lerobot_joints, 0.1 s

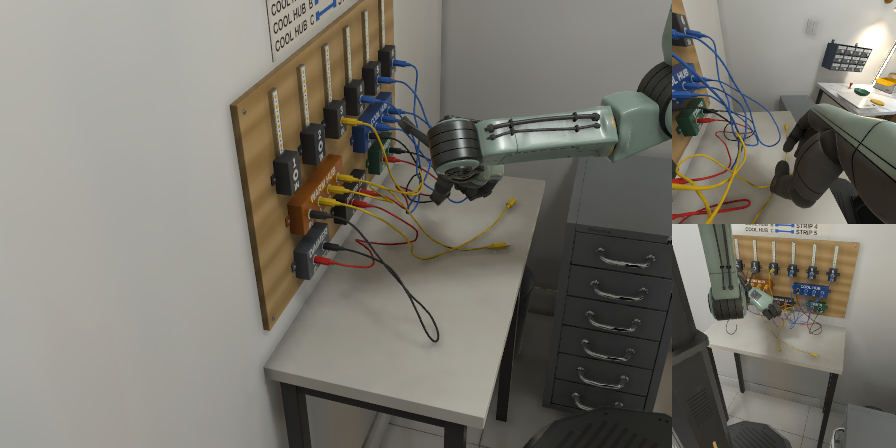R joints -51 -2 93 -45 -111 148, 415 132 140, 46 -12 -88, -13 -99 7, 8, tips 22 37 129, 24 75 131, 8 53 89, -14 48 80. Torso joints 801. Base. Camera -223 1052 780, 61 -59 -53, -72 -69 -6
{"j1.pos": -51.2, "j2.pos": -2.2, "j3.pos": 92.8, "j4.pos": -45.2, "j5.pos": -111.4, "j6.pos": 148.4, "grip.pos": 7, "thumb_x.pos": 22.5, "thumb_y.pos": 37.2, "thumb_z.pos": 129.1, "index_x.pos": 23.5, "index_y.pos": 75.2, "index_z.pos": 130.9, "middle_x.pos": 8.1, "middle_y.pos": 52.6, "middle_z.pos": 89.5, "ring_x.pos": -13.5, "ring_y.pos": 48.5, "ring_z.pos": 79.6, "t1.pos": 801.0, "forward.pos": 0.0, "left.pos": 0.0, "turn_left.pos": 0.0}

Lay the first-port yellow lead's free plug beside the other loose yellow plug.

{"j1.pos": -42.4, "j2.pos": -4.6, "j3.pos": 93.0, "j4.pos": -42.5, "j5.pos": -110.0, "j6.pos": 152.3, "grip.pos": 7, "thumb_x.pos": 22.4, "thumb_y.pos": 37.4, "thumb_z.pos": 129.1, "index_x.pos": 23.5, "index_y.pos": 74.9, "index_z.pos": 130.8, "middle_x.pos": 8.1, "middle_y.pos": 52.6, "middle_z.pos": 89.3, "ring_x.pos": -13.5, "ring_y.pos": 48.5, "ring_z.pos": 79.7, "t1.pos": 801.0, "forward.pos": 0.1, "left.pos": 0.0, "turn_left.pos": 0.0}
